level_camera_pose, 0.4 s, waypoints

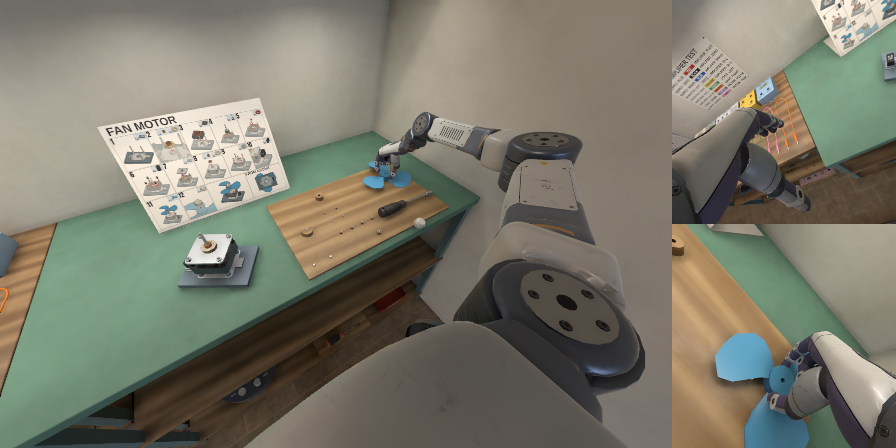R 183 481 713, 0 100 -1, -75 0 66, 23, tips 16 21 124, 15 74 125, 6 44 64, -10 42 57, -22 41 52. L -518 226 -49, 0 100 0, 59 0 -81, 96, tips 15 12 123, 21 -106 124, 4 -106 125, -13 -107 122, -28 -104 102. Base. Camera 511, 0 73 69, 100 0 0
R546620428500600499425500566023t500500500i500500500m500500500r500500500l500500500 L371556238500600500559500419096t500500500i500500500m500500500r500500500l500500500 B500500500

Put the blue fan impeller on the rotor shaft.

R546619428500600499425500566007t500507499i501493499m500500499
